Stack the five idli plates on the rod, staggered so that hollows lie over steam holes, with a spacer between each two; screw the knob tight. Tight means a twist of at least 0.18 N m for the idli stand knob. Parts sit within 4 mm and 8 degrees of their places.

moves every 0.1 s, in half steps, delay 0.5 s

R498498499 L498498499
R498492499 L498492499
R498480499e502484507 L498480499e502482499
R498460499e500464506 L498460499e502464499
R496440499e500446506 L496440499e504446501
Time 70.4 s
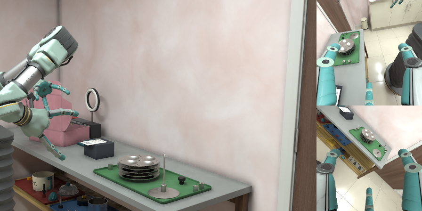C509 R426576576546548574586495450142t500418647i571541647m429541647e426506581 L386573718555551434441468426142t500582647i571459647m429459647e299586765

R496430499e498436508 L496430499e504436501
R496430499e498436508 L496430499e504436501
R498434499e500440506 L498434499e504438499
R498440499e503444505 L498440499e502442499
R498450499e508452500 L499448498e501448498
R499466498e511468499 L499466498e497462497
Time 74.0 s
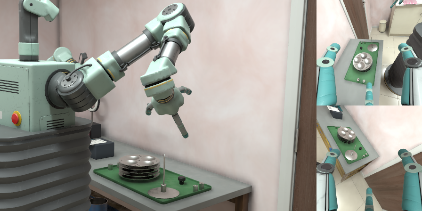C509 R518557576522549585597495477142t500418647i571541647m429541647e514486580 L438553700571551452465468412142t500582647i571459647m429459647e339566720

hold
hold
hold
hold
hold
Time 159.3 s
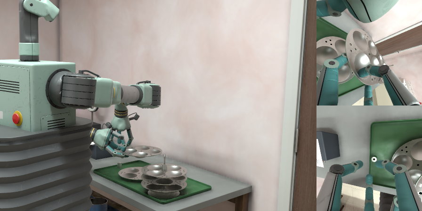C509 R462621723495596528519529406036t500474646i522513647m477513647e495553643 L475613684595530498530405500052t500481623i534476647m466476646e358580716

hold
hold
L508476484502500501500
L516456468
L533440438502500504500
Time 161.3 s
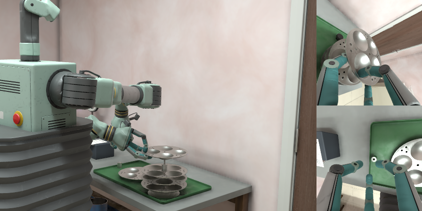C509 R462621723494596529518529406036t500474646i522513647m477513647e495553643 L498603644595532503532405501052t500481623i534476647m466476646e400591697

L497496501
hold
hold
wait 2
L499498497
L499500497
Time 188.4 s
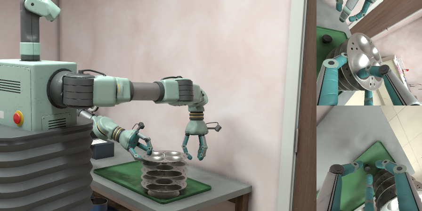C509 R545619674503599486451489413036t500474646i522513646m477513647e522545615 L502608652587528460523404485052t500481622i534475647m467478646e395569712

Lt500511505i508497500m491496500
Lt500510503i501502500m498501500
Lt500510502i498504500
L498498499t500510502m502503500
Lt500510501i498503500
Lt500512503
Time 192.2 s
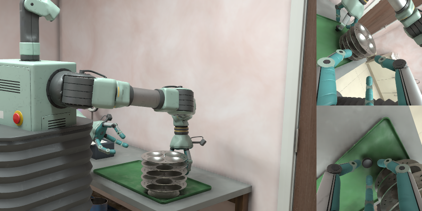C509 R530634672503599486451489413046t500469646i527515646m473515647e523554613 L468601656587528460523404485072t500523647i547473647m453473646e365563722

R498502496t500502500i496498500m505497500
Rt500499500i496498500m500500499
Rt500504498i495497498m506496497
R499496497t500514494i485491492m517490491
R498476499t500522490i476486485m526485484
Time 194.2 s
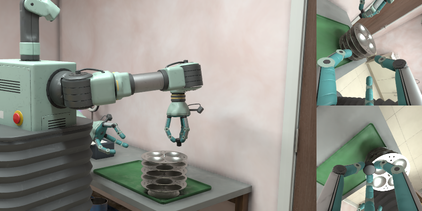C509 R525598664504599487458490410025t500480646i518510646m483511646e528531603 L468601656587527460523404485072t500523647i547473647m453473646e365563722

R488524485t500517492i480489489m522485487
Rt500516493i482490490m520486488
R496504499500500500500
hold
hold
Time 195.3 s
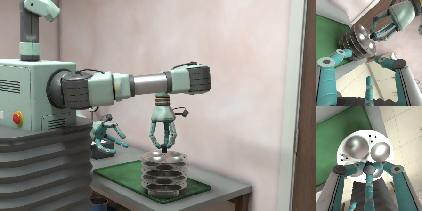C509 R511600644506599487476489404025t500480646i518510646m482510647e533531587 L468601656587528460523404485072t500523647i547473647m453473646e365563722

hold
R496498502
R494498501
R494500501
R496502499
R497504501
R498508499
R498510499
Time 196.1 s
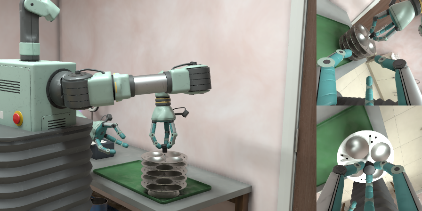C509 R511600644506599487476489404025t500480646i518510646m482510647e533531587 L468601656587528460523404485072t500523647i547473647m453473646e365563722

R498510499
R498508499
R497506498
hold
hold
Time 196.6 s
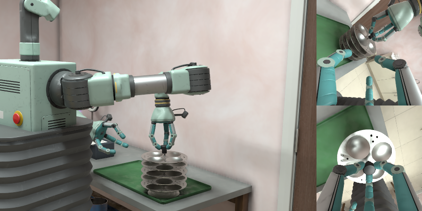C509 R511602645506599487476489404025t500480646i518510646m482510647e533532587 L468601656587528460523404485072t500523647i547473647m453473646e365563722

hold
hold
Rt500509497i491495496m511493495
R498498499500502500500t500500499i499500500m501500500
R497498501501504498500t500499500i501501500m499501500
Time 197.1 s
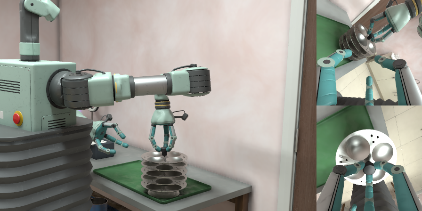C509 R511604645506599487476489404025t500480646i518510646m482510647e533533587 L468601656587528460523404485072t500523647i547473647m453473646e365563722

R498498499503504499500t500497500i502501500m498501500
R499498497508500503500t500497500i502501499m497501499
R501498496514496507500t500495500i504502500m494502500
R500498493520496510500t500496500i504503500
R502498494520490510500i503502500m497502500
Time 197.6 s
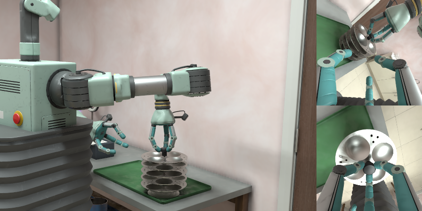C509 R511604645506599487475489404027t500478647i519511646m482511647e533533587 L468601656587528460523404485072t500523647i547473647m453473646e365563722

R502498494513458509500i501501500
R499498497508416505500
R498498499503384502500
R497498501500368500500
R498498499500364500500
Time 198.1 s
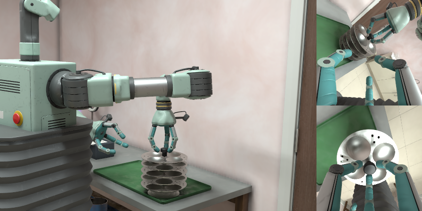C509 R511604644503600495476496403038t500473647i524514646m476513647e534535583 L468601656587527460523404485072t500523647i547473647m453473646e365563722

R498496499500362500500
R497498498500362500500
R497498498501362498500
R497498498500362500500
R498496499500362500500
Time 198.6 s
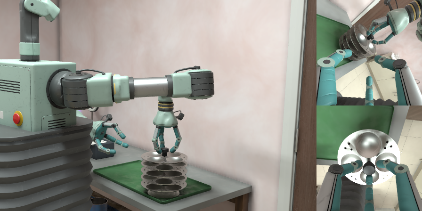C509 R512604644500600500536500407040t500472647i524514646m476514647e535534578 L468601656587528460523404485072t500523647i547473647m453473646e365563722

R498496499498360499500
R498496499500360500500
R498498499500362500500
R498498499500362500500
R498498499501362498500
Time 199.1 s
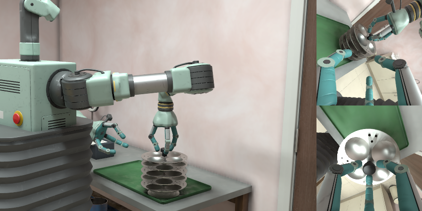C509 R512604644500600500597500475040t500472647i524514646m476514647e534530579 L468601656587528460523404485072t500523647i547473647m453473646e365563722

R497496501501368498500
R496496499500404500500
R496496499500444500500
hold
R498498499
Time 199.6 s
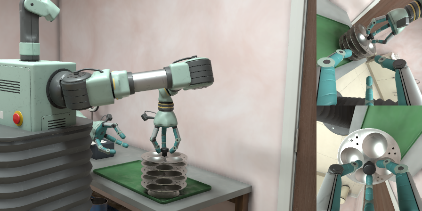C509 R512604644500600500577500564040t500472647i524514646m476514647e534526580 L468601656587528460523404485072t500523647i547473647m453473646e365563722

hold
hold
R499498497500504500500t500505500i497498501m504497500
R499498497500506500500
R499498497500516500500t500505500i496498500m504497500
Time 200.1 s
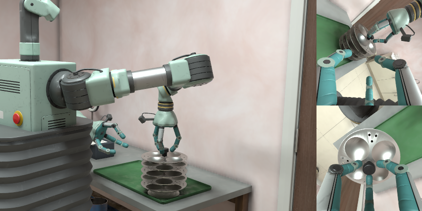C509 R511604644500600500534500594040t500472647i524514646m476514647e533524580 L468601656587528460523404485072t500523647i547473647m453473646e365563722

R498498496500530500500t500505500i495497500m505498500
R497498498500568500500t500505500i495497500m505498500
R497498498500606500500t500500499i498499500m505498500
R498498499500634500500t500503499i496498498m503498499
R498500499500648500500t500508496i489494494m509494495e502518504
R498500499500652500500t500513495i484492492m514491492
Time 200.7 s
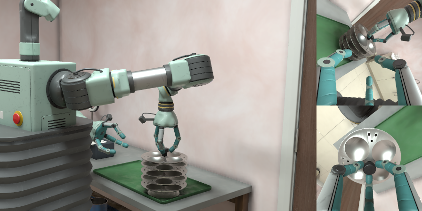C509 R512604644500600500538500592031t500477647i521512647m480511647e533524580 L468601656587528460523404485072t500523647i547473647m453473646e365563722

R498500499500652500500t500510496i487494494m510493494
R498500499500652500500
R498500499500652500500t500511496i486494494m512493494
R500500500500654500500t500510496i487495495m510493495
R500500500500654500500t500511495i486493494m512493494
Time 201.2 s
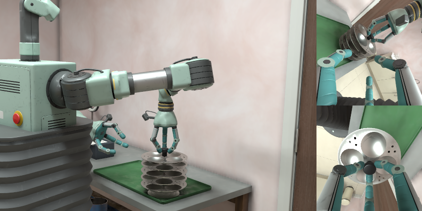C509 R512604644500600500591500541026t500479646i520510647m483510647e534527579 L468601656587528460523404485072t500523647i547473647m453473646e365563722

R501500498500654500500t500513495i485492493m514492493
R501500498500652500500t500514494i484491492m516491492
R501500498501652498500
R499500497500648500500
R499500497500622500500
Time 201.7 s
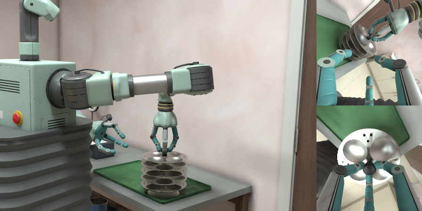C509 R511605644500600500581500442026t500479646i519511646m483510646e534531579 L468601656587527460523404485072t500523647i547473647m453473646e365563722

R499500497500592500500
R501500496500566500500
R501500496500556500500
R501500496500552500500
R501500496500552500500
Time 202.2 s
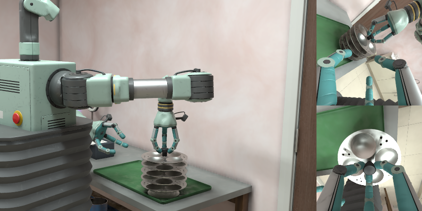C509 R511605644500600500492500400025t500480646i519511646m482510646e535537578 L468601656587527460523404485072t500523647i547473647m453473646e365563722

R499500497500550500500
R499500497500550500500
R501500496498550499500
R501500496498550499500
R501500496500550500500
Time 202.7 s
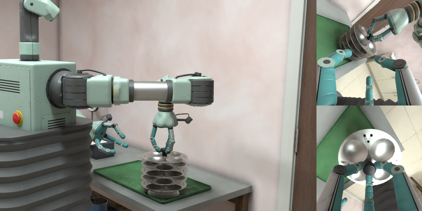C509 R512605644500600500448500415025t500480646i518511646m482510646e535540578 L468601656587527460523404485072t500523647i547473647m453473646e365563722

R498500496500556500500e499506504
R498500496500582500500
R498500496500612500500
R499500494499636502500
R499500494499646502500
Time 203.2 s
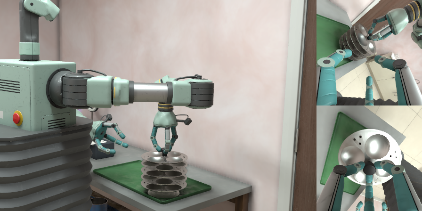C509 R512605644500600500422500438025t500480646i518511646m482510646e535542578 L468601656587527460523404485072t500523647i547473647m453473646e365563722

R498500496499650502500
R498500496500652500500
R498500496500654500500
R498500496500654500500
R497500498500652500500
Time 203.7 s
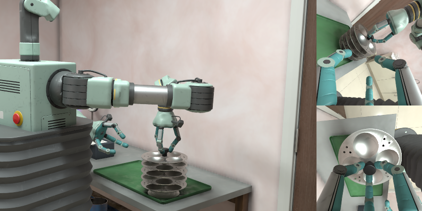C509 R512605644500600500400500499025t500480646i518511646m482510646e535544578 L468601656587528460523404485072t500523647i547473647m453473646e365563722

R497500498500644500500
R497500498500606500500
hold
R497500498500524500500
hold
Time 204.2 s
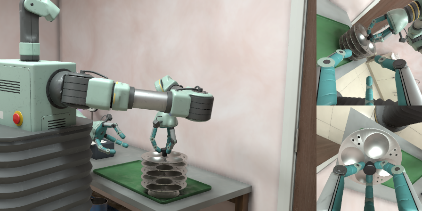C509 R512605644500600500449500586025t500480646i519511646m483510646e535551578 L468601656587528460523404485072t500523647i547473647m453473646e365563722

hold
hold
R498498499500496500500t500506498i492495497m509495496
R498498499500492500500t500499500i499500500m501500500
R498496499500478500500t500498500i501501500m499501500
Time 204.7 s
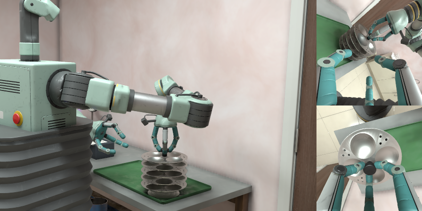C509 R512605644500600500504500600025t500480646i519511646m483510646e534556578 L468601656587528460523404485072t500523647i547473647m453473646e365563722

R497496498500460500500t500497500i502501500m498501500
R497496498500424500500t500497500i503501500m497502500
R497494498500390500500t500495500i505502500m495503500
R497494501500364500500m495503500
R497496501500352500500t500497500i502501500m497502500
R497496501500350500500
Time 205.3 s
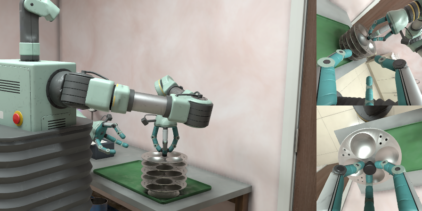C509 R512605644500600500501500600028t500478647i520512647m481511647e534556578 L468601656587528460523404485072t500523647i547473647m453473646e365563722

R498498499500348500500t500499500
R498496499501350498500
R498498499501348498500
R497496498501348498500
R497496498498348499500
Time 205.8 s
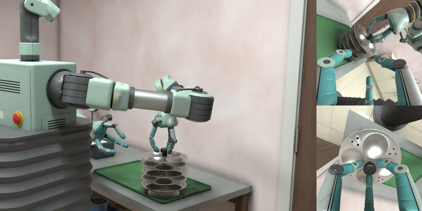C509 R512604644500600500436500577040t500473647i525515647m476514647e535551578 L468601656587528460523404485072t500523647i547473647m453473646e365563722

R497496498498350499500
R498496499498350499500
R498498499500348500500
R498498499500348500500
R498498499500348500500
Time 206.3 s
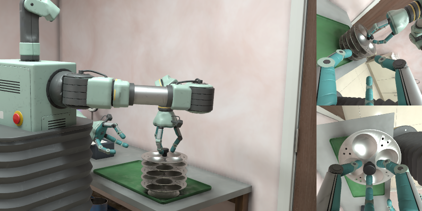C509 R512604644500600500401500484040t500472647i525514647m476514647e535544577 L468601656587528460523404485072t500523647i547473647m453473646e365563722

R497496498500348500500e497468508
R496496499500348500500
R496496499500348500500
R497498501500350500500
R498498499500350500500
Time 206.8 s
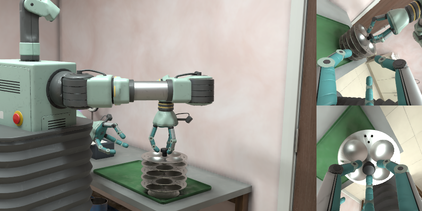C509 R512604644500600500464500407040t500472647i525514647m476514647e535538578 L468601656587528460523404485072t500523647i547473647m453473646e365563722

R498498499500350500500
R498496499501348498500
R498496499501348498500
R498496499501348498500
R497498498498348499500
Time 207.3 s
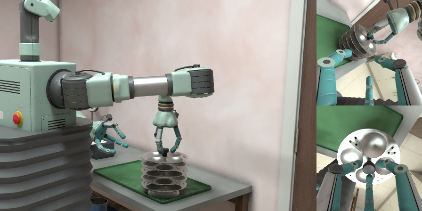C509 R512604644500600500562500422040t500472647i525514647m476514647e535533578 L468601656587528460523404485072t500523647i547473647m453473646e365563722

R497498498498348499500
R497498498498348499500
R498498499500356500500
R498496499500394500500
hold
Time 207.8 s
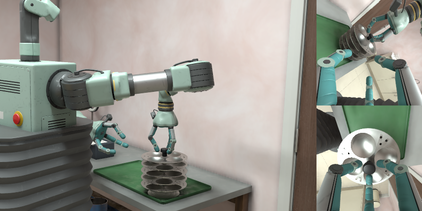C509 R512604644500600500599500513040t500472647i525514647m476514647e534528579 L468601656587528460523404485072t500523647i547473647m453473646e365563722

hold
hold
hold
hold
R496498499500502500500t500505500i495497500m505497500
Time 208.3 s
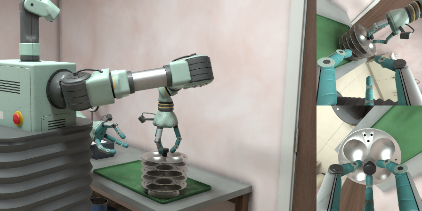C509 R512604644500600500543500590040t500472647i525514647m476514647e533524580 L468601656587528460523404485072t500523647i547473647m453473646e365563722

R496498499500506500500
R496498499500514500500t500505500i495497500m505497500
R496498499500530500500t500505500i495497500m505497500
R497498498500568500500t500505500i495497500m505497500
R498498499500606500500t500501500i499499499m502499499e501512506
R498500499500634500500t500505498i493496497m508495496
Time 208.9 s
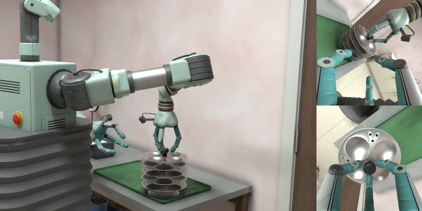C509 R512604644500600500535500594036t500474647i523513647m478513647e533524580 L468601656587528460523404485072t500523647i547473647m453473646e365563722

R498500499500646500500t500509495i486493492m513491492
R498500499500652500500i486494494m512491494
R497500498500654500500t500509496i486494494m512491494
R497500498500654500500i487495494m511492494
R497498498502652501500t500510496i486494493m513491493
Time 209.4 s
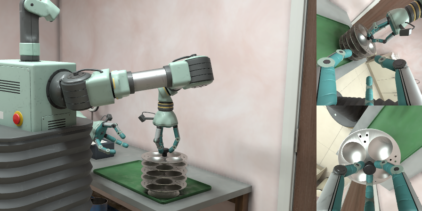C509 R512604644500600500568500574028t500479647i520511647m482512648e533525580 L468601656587528460523404485072t500523647i547473647m453473646e365563722

R497498498500652500500t500511495i484493492m514490492
R497498498500652500500t500512494i482493491m515489491
R497498498500652500500t500512495
R497498498500654500500
R497498498500654500500m515489492
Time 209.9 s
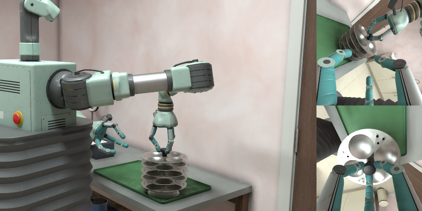C509 R512605644500600500598500480026t500479646i519510646m482511646e534529579 L468601656587528460523404485072t500523647i547473647m453473646e365563722

R497498498500648500500e501520503
R497498498500622500500
R497498498500592500500
R497498498500566500500
R498498499500554500500
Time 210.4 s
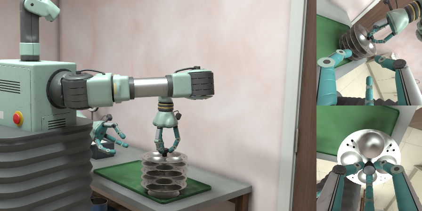C509 R512605644500600500532500405025t500479646i518510646m483510646e535534578 L468601656587528460523404485072t500523647i547473647m453473646e365563722

R498498499500550500500
R498498499500550500500
R497498498500550500500t500511495i485495493m513491493
R497498498500552500500t500509496i488497495m511492494
R497498498500550500500
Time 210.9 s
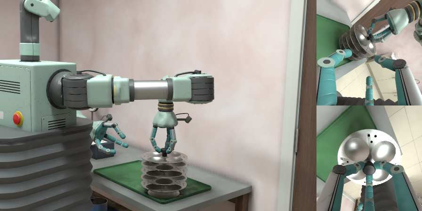C509 R512605644500600500460500408025t500479646i518510646m482510646e535538578 L468601656587528460523404485072t500523647i547473647m453473646e365563722

R498498499500550500500i487496495m512492494
R498498499500550500500t500511496i486495494m514491493
R498498499500556500500t500510496i487496495m512492494
R497500498500582500500t500509496i488496495
R497500498500612500500
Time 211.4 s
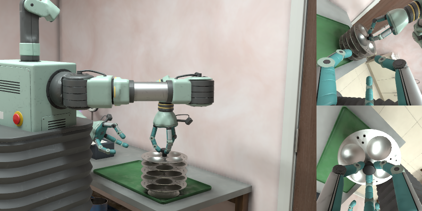C509 R512605644499600500431500427025t500479646i518510646m482510646e535540578 L468601656587528460523404485072t500523647i547473647m453473646e365563722

R497500498500636500500
R498500499500648500500t500510496i487495494m513491493
R497500501500650500500t500511495i485494493m515490492
R498498499500652500500t500513494i484493492m517490491
R498498499500652500500
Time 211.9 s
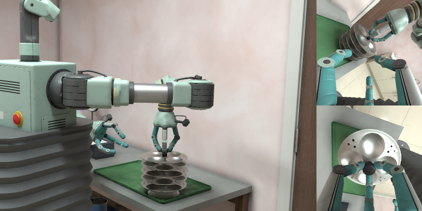C509 R512605644500600500408500462025t500479646i518510646m481510646e535542577 L468601656587528460523404485072t500523647i547473647m453473646e365563722

R498500499500654500500t500512495
R498500499500652500500t500510496i486494494m514490493
R498498499500646500500t500511495i484493492m515489492
R498498499500606500500t500512495m516489491
R498498499500562500500
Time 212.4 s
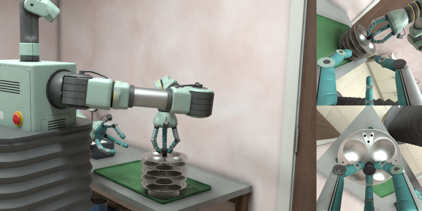C509 R512605644500600500418500557025t500480646i517510646m482510646e535548577 L468601656587528460523404485072t500523647i547473647m453473646e365563722

hold
Rt500510496i486494494m514491493
Rt500511495i484493493m516490492
Rt500508497i488495495m512492495
R498498499500498500500t500504499i494498498m506496498
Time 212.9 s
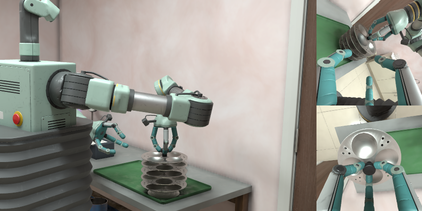C509 R511605644500600500498500600025t500480646i517510646m482510646e534555578 L468601656587528460523404485072t500523647i547473647m453473646e365563722

R498498499500496500500t500501500i499500500m501500500
R498498499500488500500t500499500i501501500m499501500
R498496499500474500500t500498500i502501500m498501500
R498496499500444500500t500496499i503502499m497502499
R498494499500406500500t500495500i505502500m496503500
R498494499500376500500
R497494498500358500500
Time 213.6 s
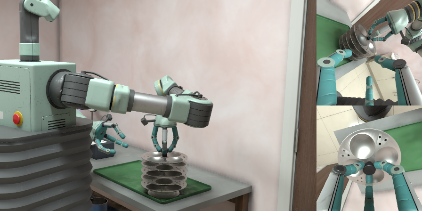C509 R511605644500600500503500600027t500479646i518511647m481511647e534556578 L468601656587528460523404485072t500523647i547473647m453473646e365563722

R497496498500352500500
R497496498500350500500t500499500
R498498499501348498500
R498498499501348498500
R498498499501348498500
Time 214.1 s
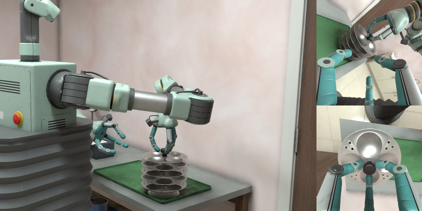C509 R512604644500600500461500592037t500474646i523513646m477514647e534553578 L468601656587528460523404485072t500523647i547473647m453473646e365563722

R497496498498348499500
R498496499498348499500
R497496501498348499500
R497498501500350500500e498466506 Le500498500
R497498501500350500500
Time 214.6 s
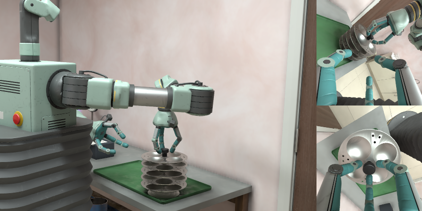C509 R512604644500600500401500515039t500472646i524514647m476514647e535546577 L468601656587528460523404485072t500523647i547473647m453473646e365563722

R497498498500350500500
R497496498500348500500
R497496498500348500500
R498496499500348500500
R498498499500348500500
